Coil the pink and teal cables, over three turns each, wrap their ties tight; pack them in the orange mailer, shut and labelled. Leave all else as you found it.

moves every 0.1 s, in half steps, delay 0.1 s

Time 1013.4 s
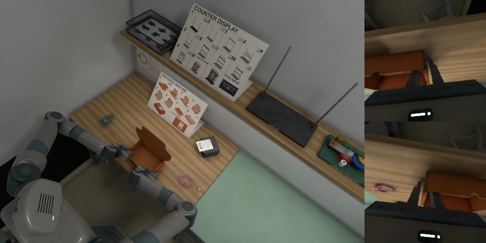C555 R498866404540578548423499564028e535792320 L456867439540579547423501564028e354789436

R478426456491498505506e523460500 L467420467496500505506
R486398437477494513500e544426491 L453400463485500514500
R504402431467478516500 L439404484474500522500
R528428438462454510500 L429426520468500527500
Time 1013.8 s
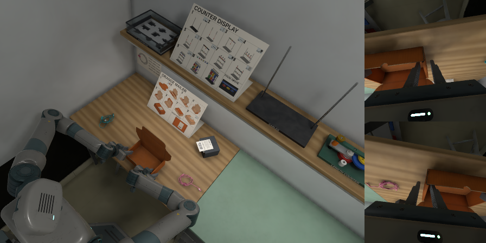C555 R495857398537581545423501563034e538786320 L451856435538581545423500564034e351783438

R546458449466430501500 L422450553467500529500
R562474456470418498500 L423468577468500525500e447426503
R572484459472414497500 L426480591472500522500e452440500
R576488458474414495500 L430490595476500518500e460454498
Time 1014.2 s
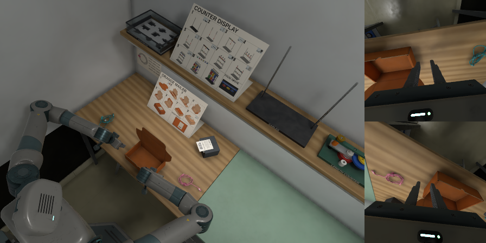C555 R502847389521591536406509532034e551770309 L439846441524593529424499565034e341769440

R577492463472412494500 L429496598481498515500
R577496468472412494500 L431500600484498515500
R578500477474412495500e512436480 L432502601485500514500
R580504489474414495500e505442496 L433506600485500514500
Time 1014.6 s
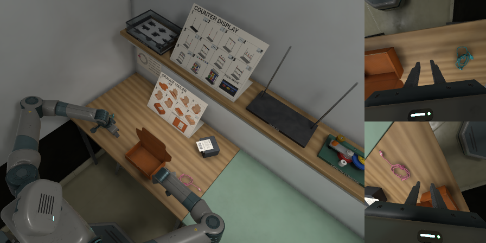C555 R515846382507596528403513479034e558757297 L427845459514598516423500564034e334762439

R584504498475416494500e497454515 L437508598487500513500
R586506506475416494500 L441512597487500513500
R589510514475416494500 L441518597487500513500
R594512523474414492500 L443520600487500513500
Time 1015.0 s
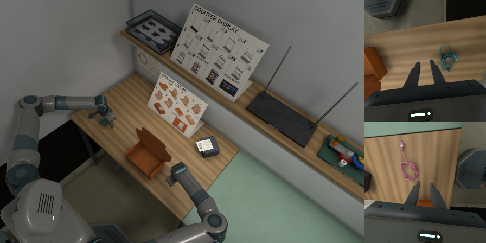C555 R529847381499599514426509433034e558749298 L416847476506600507423500564034e335761440

R588514522475422494500 L449522591489500511500e555508513
R559510515484446495500 L467516559
hold
R506500498
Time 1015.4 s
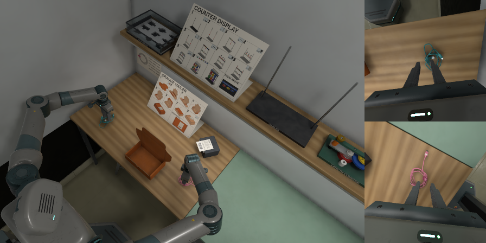C555 R544849385499600499463498407034e555751307 L408851492500600499424501564034e342762441

hold
hold
hold
L502500499
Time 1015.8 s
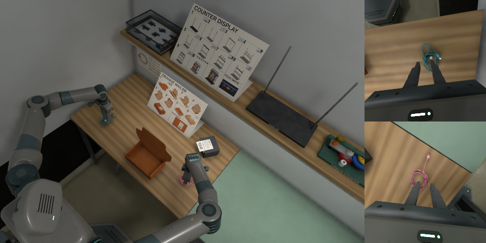C555 R545849385500600498466498406034e554751307 L407851493500600500424500565034e342762441

R502502499
L502498499
hold
hold
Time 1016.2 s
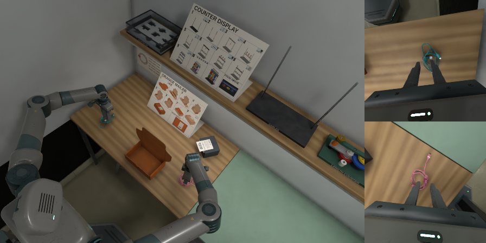C555 R545850386500600498466498406034e554751307 L407851493499600500424500565034e342763442

hold
R496524495503504500500 L499520498500498500496
R492550493504508499500 L498542497
R492568493 L499558496
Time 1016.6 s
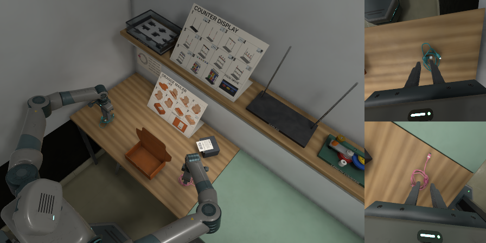C555 R545852386500600499465499406034e554752307 L407853493499600500423500564030e343763442

R496566495e490540513 L502558496
R500556497 L500548497
R500546497 L499540496
R500534497 L499528496
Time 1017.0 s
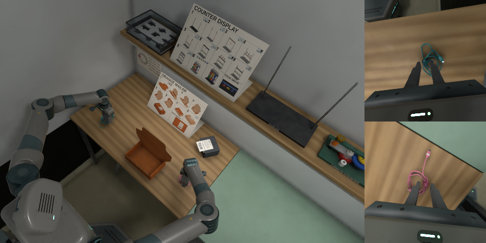C555 R544863385500600500463500407034e553758308 L407863493499600500423500564030e345768441

R498526497 L502522496
R500518497 L502514496
R502512499 L502512496
hold
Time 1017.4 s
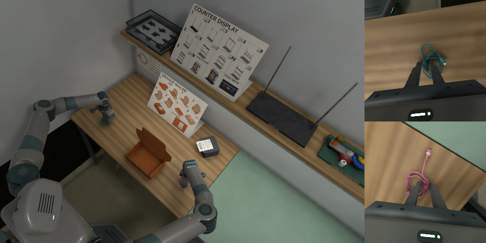C555 R544868385500600500463500407034e552762309 L407867493499600500423500564030e346770441

hold
hold
hold
hold
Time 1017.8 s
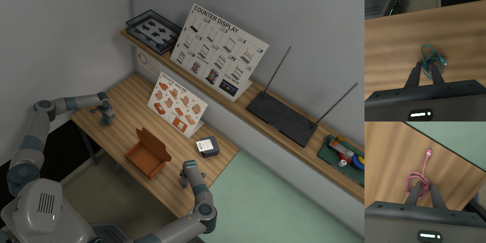C555 R544869385500600500463500407034e552762309 L407868493499600500423500564030e346771441

hold
R499496496 L499496496
L499494496
hold
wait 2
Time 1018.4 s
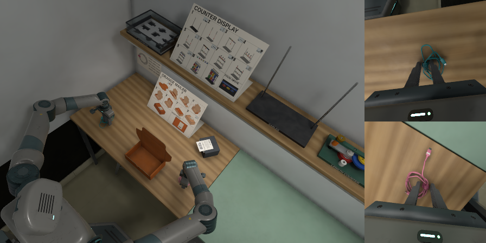C555 R544868385500600500463500407034e552762309 L407868493499600500423500564030e346770441

hold
L500498497500500500496
hold
L499498496500500500496
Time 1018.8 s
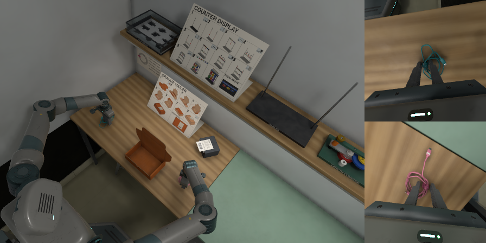C555 R544868385500600500463500407034e552762309 L407868493499600500423500564026e346770441

hold
L500496497500500500496
L500496497
L500496497500500500496
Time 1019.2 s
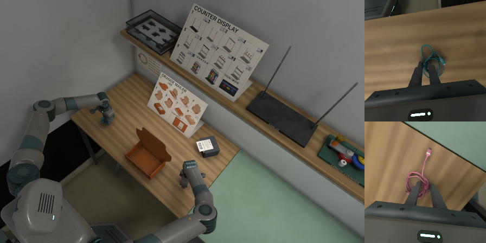C555 R544868385500600500463500407034e552762309 L407868493499600500423500564018e346771441

hold
L500496497500500500496
hold
L500496497500500500497
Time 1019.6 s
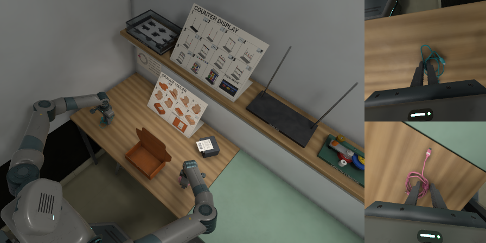C555 R544868385500600500463500407034e552762309 L407868493499600499423500564011e346771441

hold
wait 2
R499498496500500500497 L500490497502500499497
L501478494502502499500
R499498496500500500497 L506452488502508499500
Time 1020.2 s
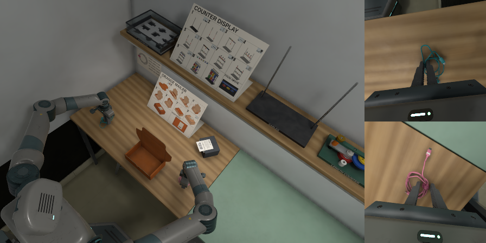C555 R544868385500600500463500407032e552762309 L407867493500600499423500564008e346770441

L512428476501516502500
R500498497500500500497 L526414455503530500500e482458504
L537412433504544502500
R500498497500500500497 L549424416506554501500
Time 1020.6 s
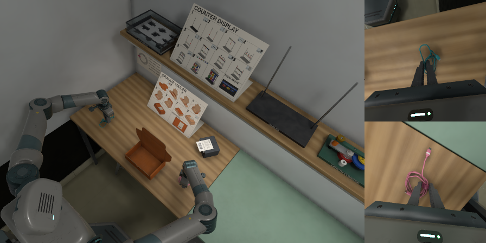C555 R544868385500600500463500407026e552762309 L409858490500600501429499570008e342766441

L554436407506558501500
R499498498500500500497 L561452399504560502500
L564462397504562502500
R499498498500500500497 L568472396503562500500e533488510
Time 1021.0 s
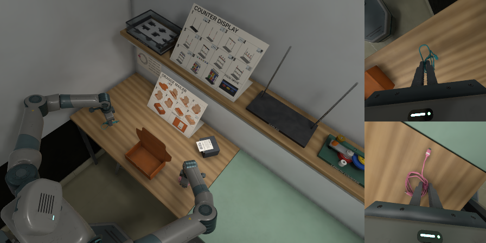C555 R544868385500600500463500407020e552762309 L418846475500600505455496589008e340760441

L570476395504560499500e539490510
R500498497503500500497 L570480395504558499500
L573482395506558501500
R500498497500500500497 L577486397504558502500
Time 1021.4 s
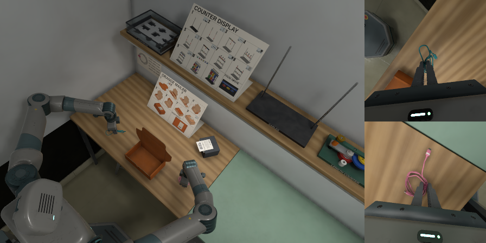C555 R544868385500600500463500407014e552762309 L430842457502600507490493599008e345759443

R500498497500500500500 L579488400504558502500
R500500497500500500497 L583492405503556500500
L590494410504554499500e593506506
L595498413504546499500e604506503
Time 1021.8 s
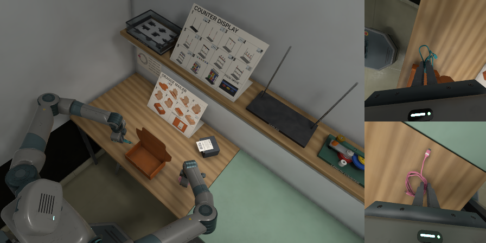C555 R544868385500600500463500407011e553762309 L443840440504599509524490597008e357760444

L599502418503540500500e613506498
R499500498500500500497 L602508423503534500500e616510493
R499498498500500500507 L604510429503532500500
R499498498500500500507 L606514430502532499500
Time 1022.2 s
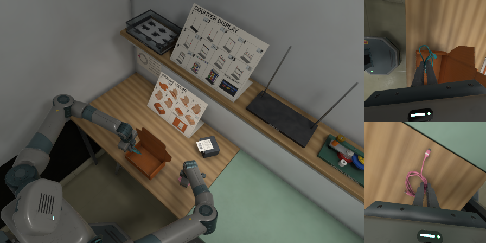C555 R544868385500600500463500407010e552762309 L460841426506599510548488587008e375761444

R499498498 L602516439502530499500
L571512457502522499500
L536504477
hold
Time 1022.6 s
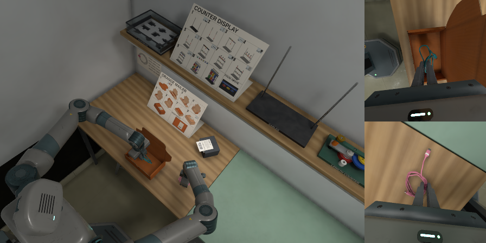C555 R544868385500600500463500407010e552762309 L477843415508599510562487577008e394763440

hold
L497498500
hold
hold
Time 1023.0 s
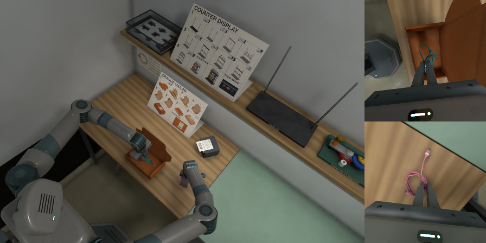C555 R544868385500600500463500407010e552762309 L478844414508599510563487576008e395763440

hold
hold
R497498500 L497500500
hold
hold
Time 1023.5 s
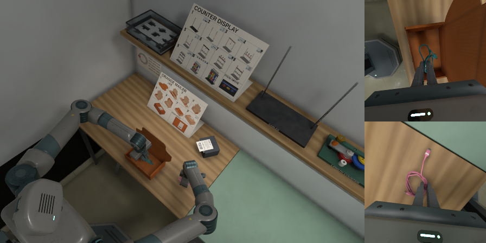C555 R544868385500600500463500407010e552762309 L478844414508599510563487576008e395764440

hold
L498518507
L497540515
L500558520
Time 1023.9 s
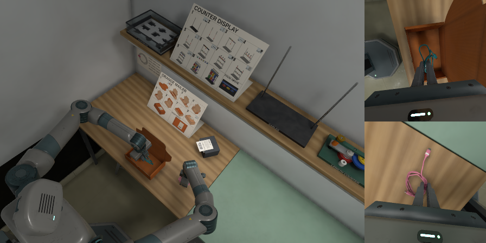C555 R544868385500600500463500407010e552762309 L478845415508599510563487576008e395764440

L506560521
L509558515e511528491
L510552513
L504546505
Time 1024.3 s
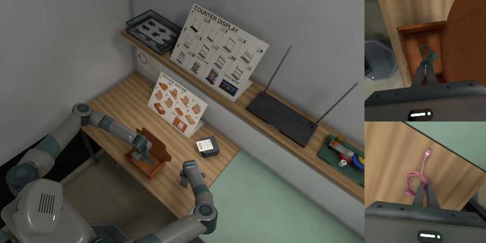C555 R544868385500600500463500407010e552762309 L479856419508599510563487576008e395770439

L499538498
L495532494
L493528491
L491524489
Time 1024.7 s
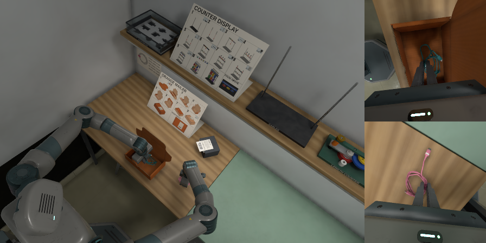C555 R544868385500600500463500407010e552762309 L479863419508599510563487576008e396773438

L493520491
L494514492
L495510494
hold
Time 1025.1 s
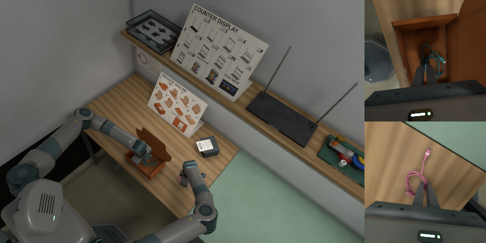C555 R544868385500600500463500407010e552762309 L478867417508599510563487576008e395776437

hold
hold
hold
R499494498 L499498498500500500514
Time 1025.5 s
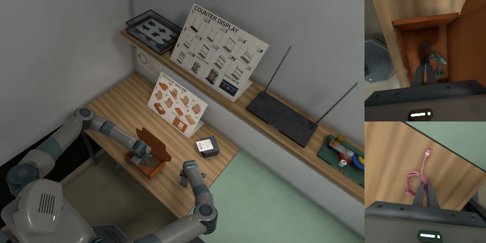C555 R544868385500600500463500407010e552762309 L478867417508599510563487576008e395776437

R498486497
R498470497
R495456496e505472496
R491442495e506464495 L499492498
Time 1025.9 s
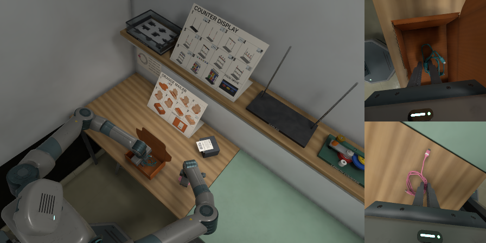C555 R544866385500600500463500407010e553761308 L478867417508599510563487576022e395776437

R487436490e508460491 L499486498
R479434486e509462488 L499474498
R471438482e507466492 L499466498
R461442482e505466491 L499452498
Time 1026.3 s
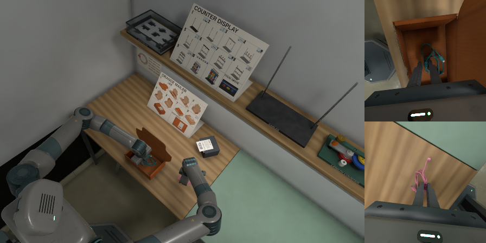C555 R542855383500600501463501407010e555754306 L478865417508599510563487576022e395776437

R456446479 L497442500
R450452478 L494432495
R449458477 L489430489
R462472484 L491448492
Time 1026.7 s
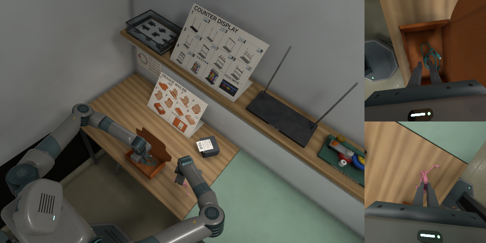C555 R534846380500600501463501407010e556748304 L478855417508599510563487576022e394770439

L495472494
L498492497
hold
R499498498
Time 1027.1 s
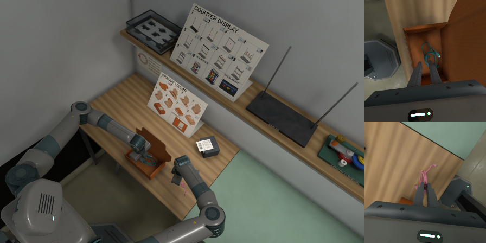C555 R531844379500600500463500407010e556746303 L477850416508599510563487576022e394767440

hold
hold
hold
hold
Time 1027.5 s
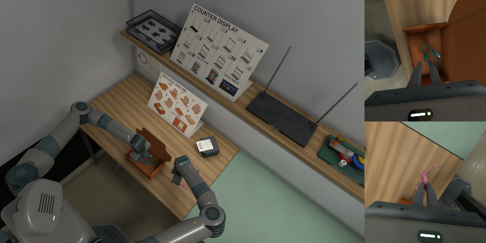C555 R531844379500600500463500407010e556746303 L477850416508599510563487576022e394767440

L470464503502500499508
L441436505498494501528
L425434511487468503500e432466520
R493494498 L425458511472436507500e433486514
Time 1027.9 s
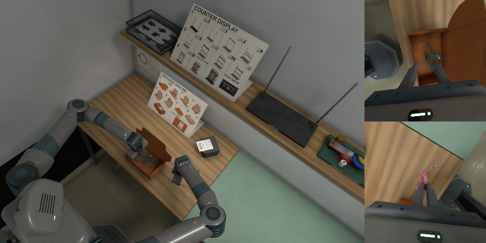C555 R531844379500600500463500407010e556746303 L472844417508599510562487578050e390764441

R480474498503502498500 L431476516462412510500e432500510
R469454499505504496500 L436480525456404512500e429506507
R454438500508504494500 L439476535453404514500e428504505
R445438505508506494500 L439468542451406515500
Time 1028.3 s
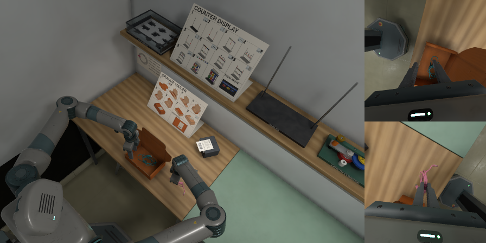C555 R528839379501600502461503408010e556744303 L460839420503599490517509598050e377763444

R437448514509506493500 L445462550449408517500
R432464523509506493500e480474539 L450458557448408518500
R430478534509506493500e472480552 L458456563446410519500
R432488543509506493500 L464454568445414520500
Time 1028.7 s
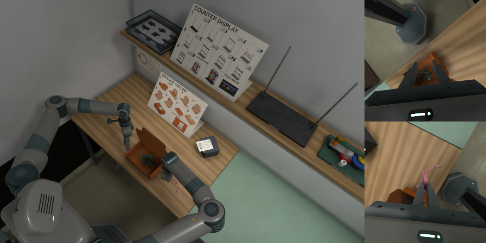C555 R517831382506600508459509409010e554738306 L451833429506592462461537584050e364763444

R433492550509506495500 L471452571442416523500
R435492553509504495500 L480452572439420522500
R439492555509504495500 L490450571436422522500
R439494555511504494500 L498452570433424522500e522516498
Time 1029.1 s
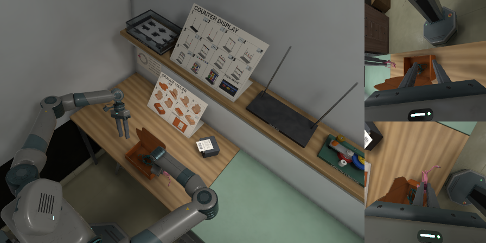C555 R506830391510599512456515411010e549736316 L446825442520576438423551538050e358764444

R439496555511504494500 L509454567432428523500
R439498555511504494500 L516456563430430521500
R440500557509504495500e443504567 L525458559428436518500
R440502557506504495500 L532462554425438518500e554556488
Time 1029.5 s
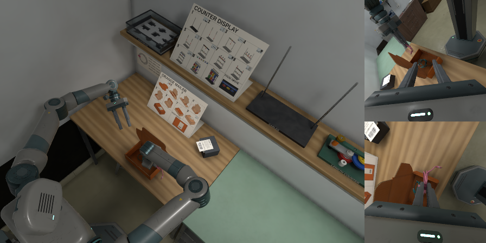C555 R495830401514598517455522413010e541737328 L448817454542551425412543480050e361768443

R440504557505504496500 L540468545423442515500e555574483
R442510555505504496500 L545474538419444513500e546590474
R445516556506502498500 L551480526418448508500e530600467
R449524552506502498500 L551486516421454506500e510604461
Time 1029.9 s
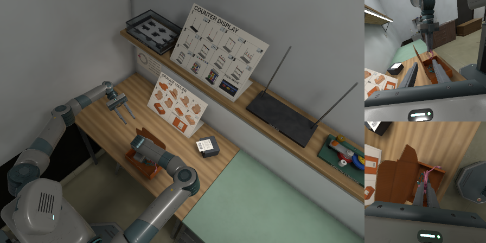C555 R485831412516597519453525415010e531737339 L455812463565520427424515437050e368778441

R457540546 L536490507444468503500e501576469
R467552536
R480542520
hold
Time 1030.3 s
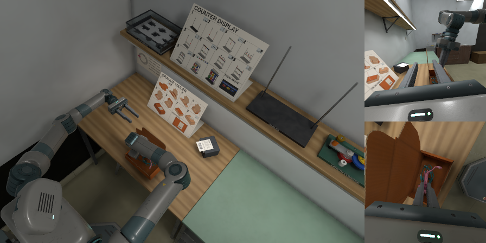C555 R478838420517596520453526416010e522743347 L460811465577500436436492423050e368792435

hold
R500498497502500499500 L501496494500500500500
hold
hold
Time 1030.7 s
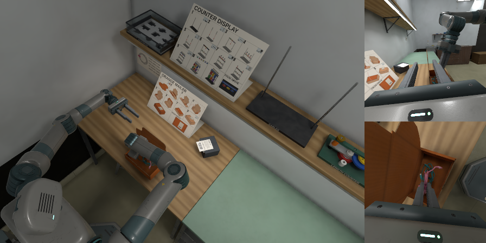C555 R477840420517596521453527416010e520745348 L461811465577500436436491423050e367793435

R500498497
hold
R502498496 L501496492
R504498495 L503496490
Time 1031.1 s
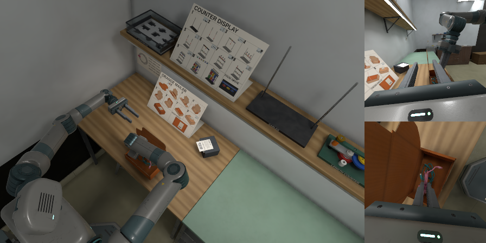C555 R477840421518596521453527416010e520745348 L461811465577500436436491423050e368793435

hold
hold
hold
R500516503501504502500 L499496496
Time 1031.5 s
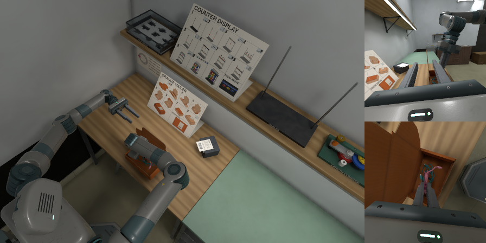C555 R478840420518596521453527416010e520745348 L461811465577500436436491423050e367793435

R498534507501508502500
R499548511
R499550511
R498548507500500503500
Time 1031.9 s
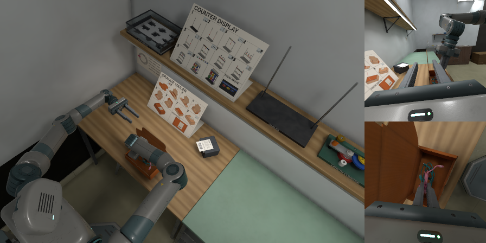C555 R477846422518596521450527418010e519749349 L461811465577500436436491423050e367793435

R491546502496500505500
R485542497493500508500
R479542493489500509500
R478538492487500510500
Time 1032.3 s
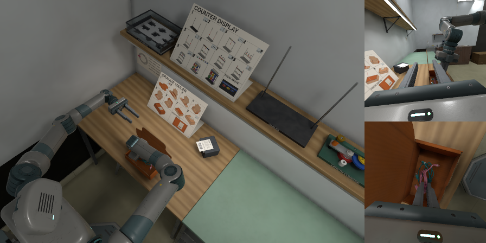C555 R476854423514597518449523417010e517756350 L461811465577500436436491423050e367793435

R478538492486500511500
R481534489489500511500e482532506
R483532488490500510500
R487524490493500508507
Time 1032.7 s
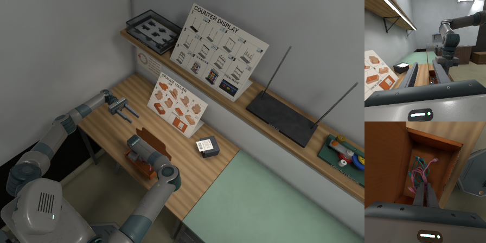C555 R472861422508599510448513416009e514762351 L461811465577500436436491423050e367793435

R491520492495500504500
R495512494497500502500
hold
hold
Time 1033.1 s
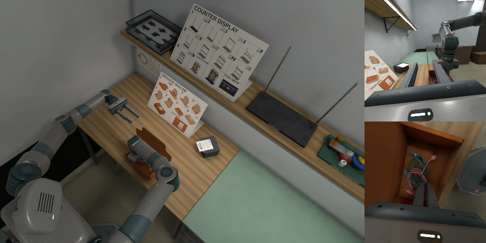C555 R471865421506600507448509415009e512765351 L461811465577500436436491423050e367793435

R500498497
hold
hold
hold
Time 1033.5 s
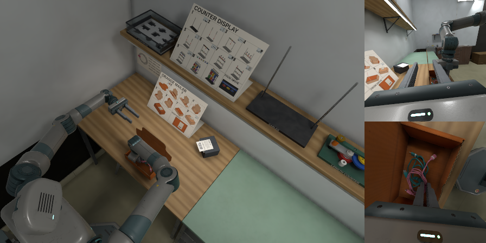C555 R471865421505600507448508415009e512765351 L461811465577500436436491423050e367793435

R500500497500500500513
R500502497
hold
R500498497
